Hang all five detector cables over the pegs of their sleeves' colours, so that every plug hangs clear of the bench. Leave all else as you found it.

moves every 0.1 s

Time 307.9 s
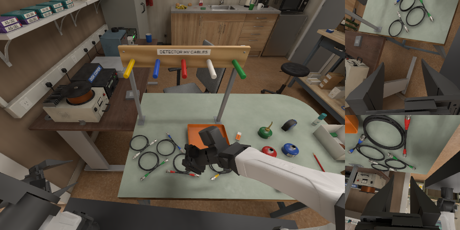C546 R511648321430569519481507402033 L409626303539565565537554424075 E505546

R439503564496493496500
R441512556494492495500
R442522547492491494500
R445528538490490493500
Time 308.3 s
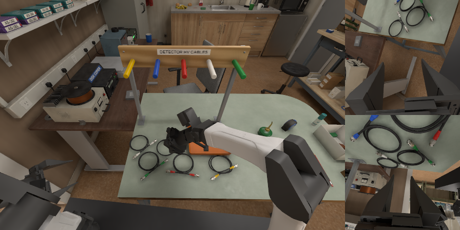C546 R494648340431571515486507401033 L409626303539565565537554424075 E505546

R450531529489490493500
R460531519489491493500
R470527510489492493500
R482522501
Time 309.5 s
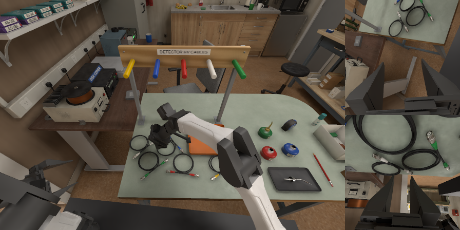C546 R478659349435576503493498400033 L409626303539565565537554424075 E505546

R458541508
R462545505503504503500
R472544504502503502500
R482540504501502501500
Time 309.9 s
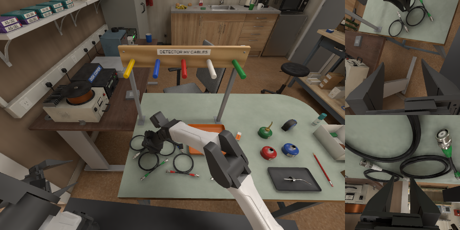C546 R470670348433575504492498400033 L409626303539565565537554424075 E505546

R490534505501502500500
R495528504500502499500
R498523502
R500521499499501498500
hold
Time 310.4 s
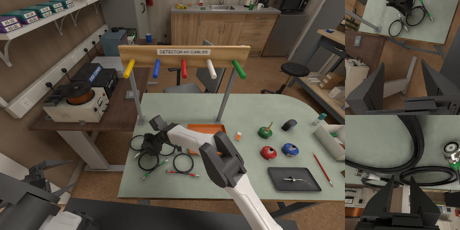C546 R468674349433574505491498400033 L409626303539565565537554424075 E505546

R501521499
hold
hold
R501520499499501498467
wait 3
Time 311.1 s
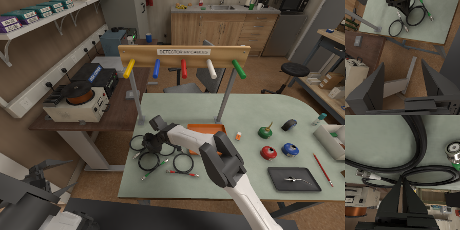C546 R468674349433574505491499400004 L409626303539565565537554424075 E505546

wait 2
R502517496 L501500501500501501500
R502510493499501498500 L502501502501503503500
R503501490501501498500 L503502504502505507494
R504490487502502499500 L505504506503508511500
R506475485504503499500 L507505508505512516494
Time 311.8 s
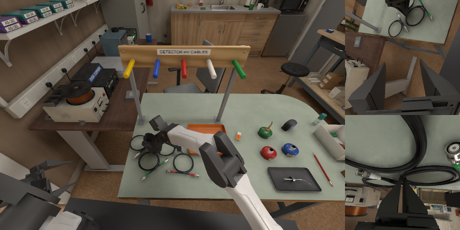C546 R468674349433574506490500400004 L410626303540565565534555424069 E505546

R509459483505504500500 L509506509506515520500
R511439485507504501500 L510508510507517523494
R511419493511505504500 L511509511507519525500
R513406500514506506500 L511511511507520527495
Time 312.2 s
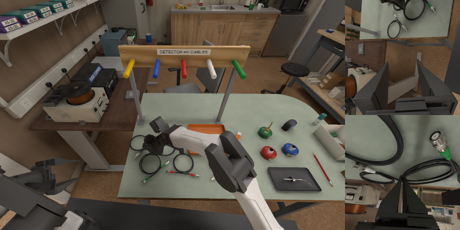C546 R471669344435575508489501401004 L413627306538567564517563424057 E505546

R518402505516507507500 L510512511507520528500
R526406508516507507500 L509512510507520528494
R535414510515508506500 L508513510507519528500
R544421512515508505500 L508513511507519528495
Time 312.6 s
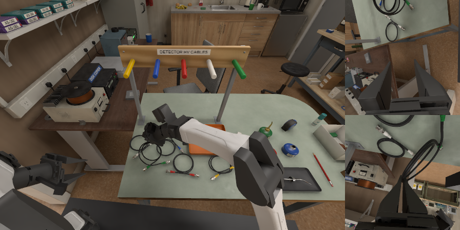C546 R475641346429567523483516403004 L417628309534571562486569429046 E505546

R554426514515508504500 L507514512507519528500
R562429515515508504500 L506514513507519528496
R567433513516507504500 L505513513507519528500
R569435508516506504500 L504513513507518528500
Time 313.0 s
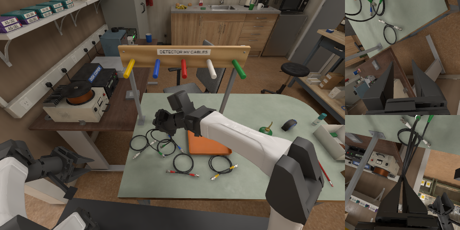C546 R486625349428560534476525406004 L421630312530573562462569438037 E505546

R569437503517505504500 L503512513507518529500
R570439500517504505500 L503512513508518529500
R570441498517503505500 L503511513508518529500
R569441497517503506500 L503511514508518530497
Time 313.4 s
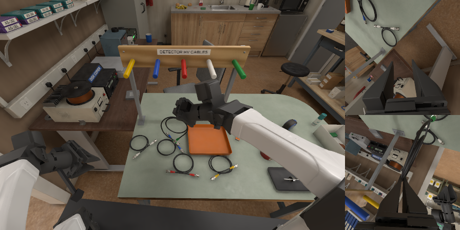C546 R507607352429551549467537413004 L425632315525575562436561453037 E505546

R568440497517502506500 L503510514508518530500
R567440495517502506500 L503510514508518530500
R568441492517501506500 L502510515509518530500
R568443491517501505500 L502510515509518530500
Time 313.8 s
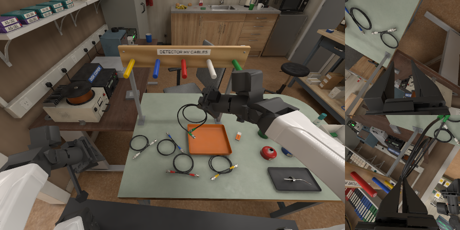C546 R524594353430540559460546421004 L428633317521575563419549468034 E505546

R568444491516501505500 L502510515509518530500
R566446492516500505500 L502509515510518530500
R564446493516500505500 L501508516510518529500
R561444494516499505500 L501507516510517528500
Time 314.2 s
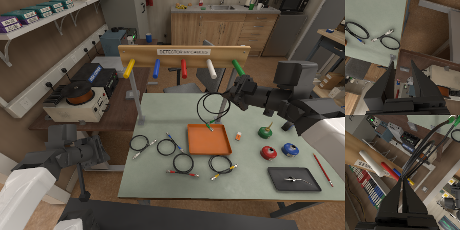C546 R547579353433528569452555432004 L432636321515575565405529489034 E505546

R558440493517499505500 L500506515510516526500
R552436491518498505500 L500505514509514524500
R544437489518497504500 L499505512507511520500
R535443489516496503500 L497504510506508516500
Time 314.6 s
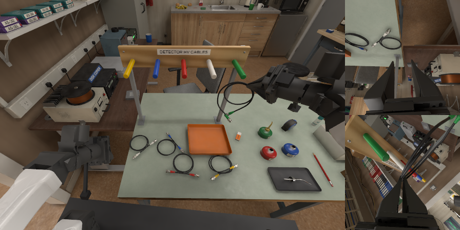C546 R565569354436519574446558439004 L434637323511573568401511504034 E505546

R527450491515496502500 L496503508
R518458493513496502500
R509468495
hold
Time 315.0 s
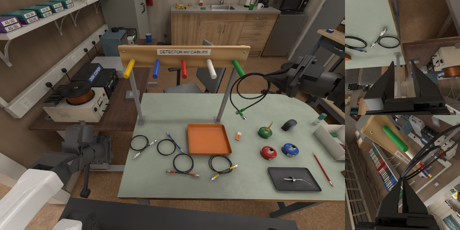C546 R573560352435511575446563444004 L433637325508571570400503508034 E505546

hold
R499485499
hold
hold
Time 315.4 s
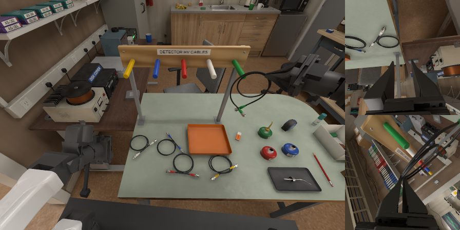C546 R572560352434509574446563444004 L433636325507570571400502508034 E505546

hold
hold
hold
hold
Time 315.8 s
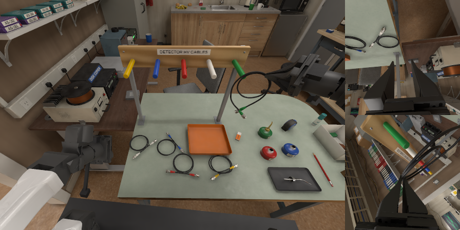C546 R572559352433509574446563444004 L433636325507570571400502508034 E505546

hold
hold
hold
hold
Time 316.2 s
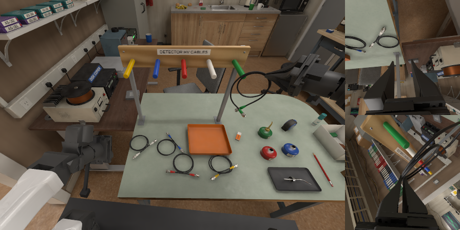C546 R572559352433509574446563444004 L433636325507570571400502508034 E505546

hold
hold
hold
hold
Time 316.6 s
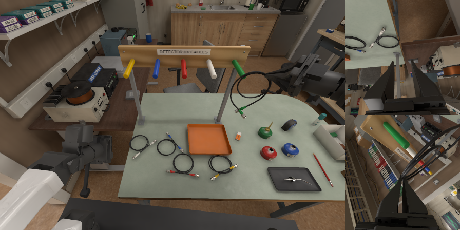C546 R572559352433509574446563444004 L433636325507570571400502508034 E505546

hold
hold
hold
hold
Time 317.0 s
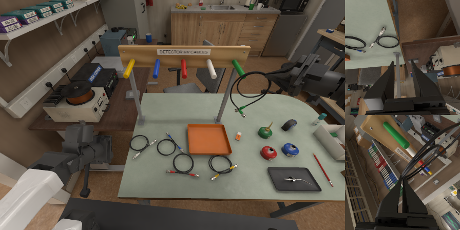C546 R572559352433509574446563444004 L433637325507570571400502508034 E505546

hold
hold
R502488507505501499500
R502489515
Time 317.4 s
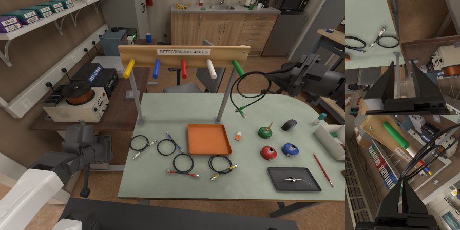C546 R572559352433509574446563444004 L433637325507571571400502508034 E505546

R501493526504502498500
R500497537
R498502547
R497505553502502499500
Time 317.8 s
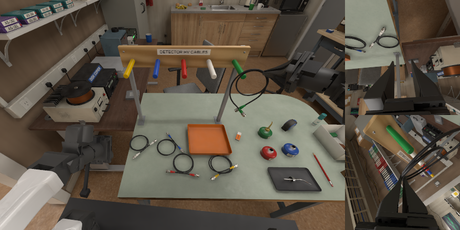C546 R572560358434509574446563444004 L433637325507571571400502508034 E505546

R499503556502502499500
R501499557
R503496555505502499500
R502494552
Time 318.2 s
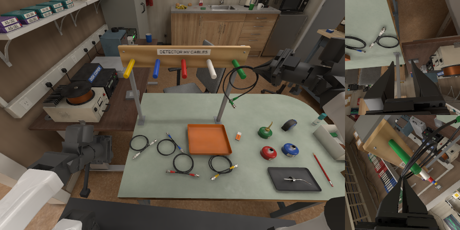C546 R572565372434511574446562443004 L433637325507571571400502508034 E505546

R502496544508501499500
R501501537509500499500
R501508527508500499500
R500514518506500499500
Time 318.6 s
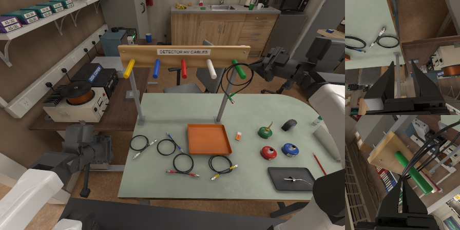C546 R572567382434510575446563444004 L433637325507571571400502508034 E505546

R500520511503500500500
R499528506498500501500
R499526504
hold
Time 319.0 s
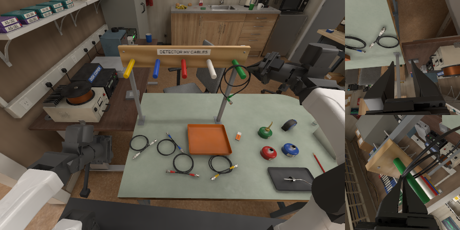C546 R573571384434508575446565446004 L433637325507571571400502508034 E505546

hold
hold
hold
hold
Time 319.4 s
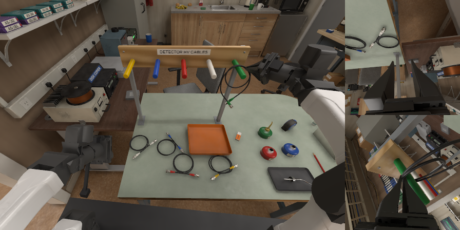C546 R573571385434507575447566447004 L433637325507571571400502508034 E505546

hold
hold
hold
hold
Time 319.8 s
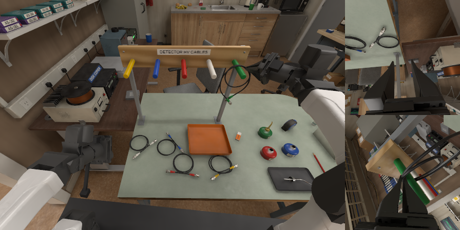C546 R573571385434507575447566447004 L433637325507571571400502508034 E505546

hold
hold
hold
hold
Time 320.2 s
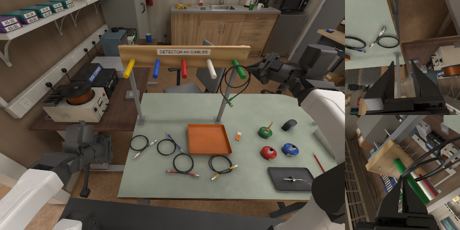C546 R573571385434507575447566447004 L433637325507571571400502508034 E505546

hold
hold
hold
hold
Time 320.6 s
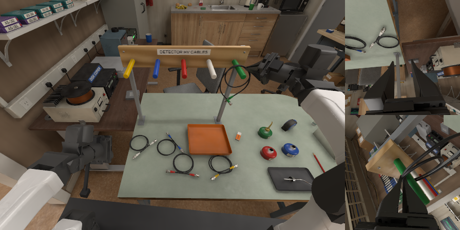C546 R573571385434507575447566447004 L433637325507571571400502508034 E505546

hold
hold
hold
hold
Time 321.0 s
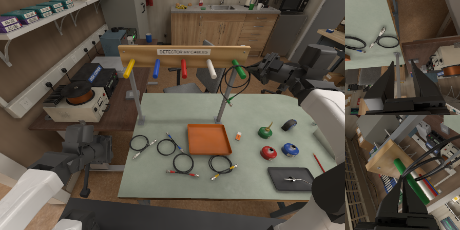C546 R573571385434507575447566447004 L433637325507571571400502508034 E505546

hold
hold
hold
hold
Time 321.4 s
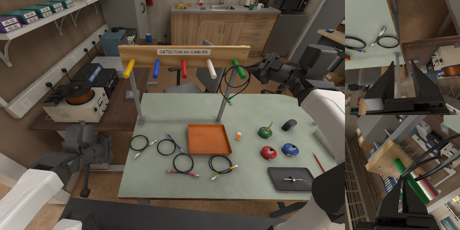C546 R573571385434507575447566447004 L433637325507571570400502508034 E505546

hold
hold
hold
hold
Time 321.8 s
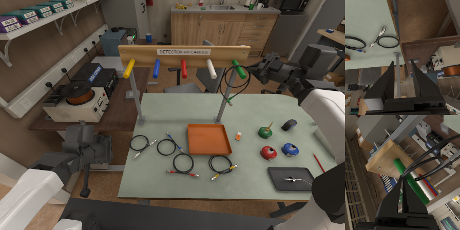C546 R573571385434507575447566447004 L433637325507571570400502508034 E505546

hold
hold
hold
R501513498495501502526 L507506501500501502500
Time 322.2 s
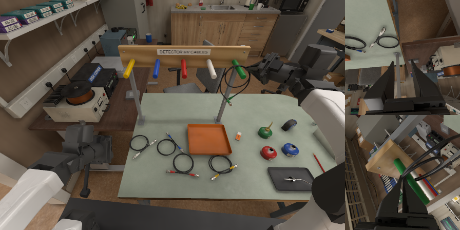C546 R573571385434507575447566447004 L433637325507571570400502508034 E505546

R503513496 L516507501500502502503
R504511493 L529509501499502502500
R505505490496500501500 L541511502499501501500
R505497484 L552513503499500501500
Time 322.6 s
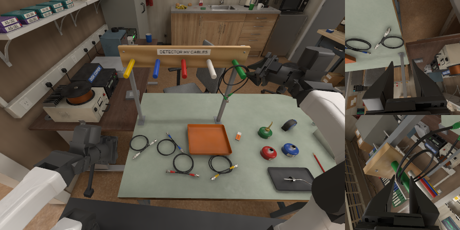C546 R573574385434508575446564446030 L439638325510571569401500514037 E505546

R506490477 L561513505499498500500
R507485466499499500500 L568513507500497500500
R505482455 L573511510502496499504
R503485446 L578505514504495498500
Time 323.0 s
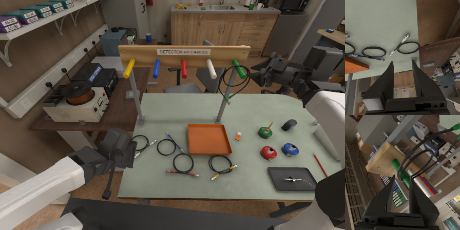C546 R575572380435509576445563445030 L456645323511576564402498520041 E505546

R502494441497499500500 L583500516506495497500
R502507444492500500500 L586500516506495496500
R502521450486501500500 L588503514505495496500
R503535461480503501500 L590505512504496496500
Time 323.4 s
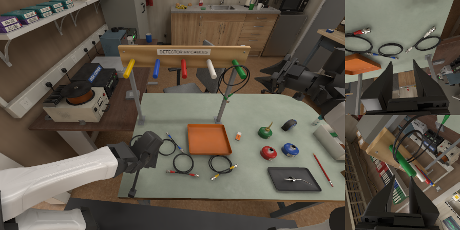C546 R577569366436510576445563445030 L478648324512576564402497521041 E505546

R504548471474505501503 L591508509503497496500
R505557478469506501500 L591510507503497497500
R507562481465508501500 L591512505502498498500
R508562482464509500500 L590513503501498499500
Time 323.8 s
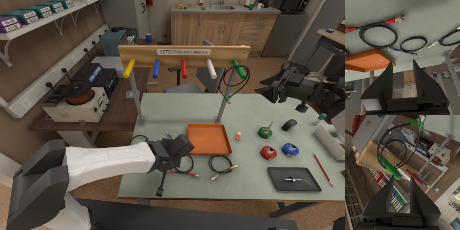C546 R577578360438524575443551436033 L502650326514575565403499522041 E505546

R510560485464510500500 L586516501500499500500
R511558485464510499500 L581517500499499502500
R510558484464510499500 L574517498499500503500
R509556483464509499500 L566516498
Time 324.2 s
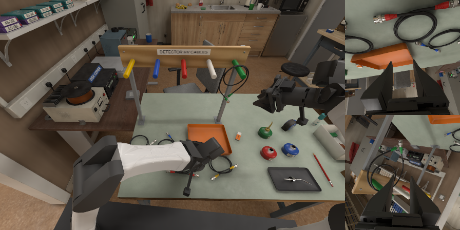C546 R579592357443544570437531429033 L527654327517575565403501524041 E505546

R509555482465509498500 L558515497498500504500
R509552482466509498500 L546513497
R509548482468508499500 L533512497498499505500
R508541483472508499500 L519510497
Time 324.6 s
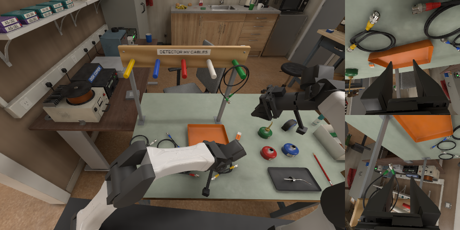C546 R581605354448561559432512427033 L544655327518575564403502525041 E505546

R508533486477507499500 L507509497499499506500
R506523488483505499500
hold
hold
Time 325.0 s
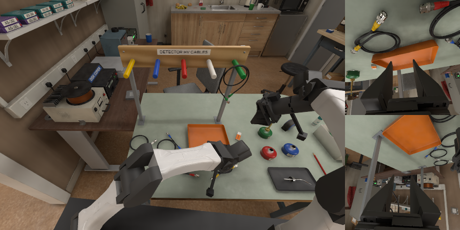C546 R583613351450571550429500429033 L546656327516576563403500525041 E505546

hold
hold
hold
hold
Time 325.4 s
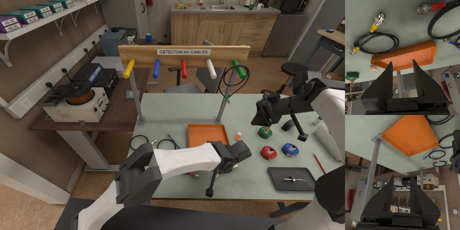C546 R583613350450572549429498430033 L546656326515577563403499525041 E505546

R501501502
R501501502498501500500
hold
hold
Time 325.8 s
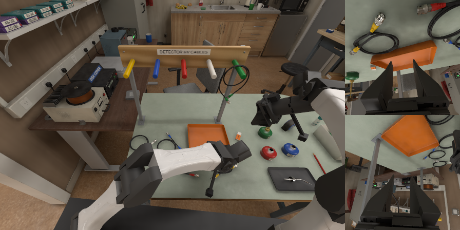C546 R583613350451572548429498430033 L546656326515577563403499525041 E505546

hold
hold
hold
hold
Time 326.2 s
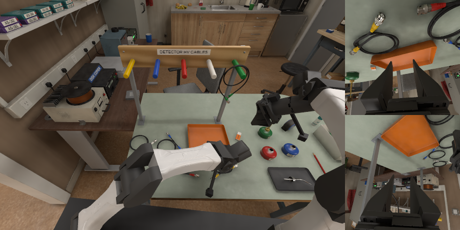C546 R583613350450572548429498430033 L546656326515577563403499525041 E505546

hold
hold
hold
hold
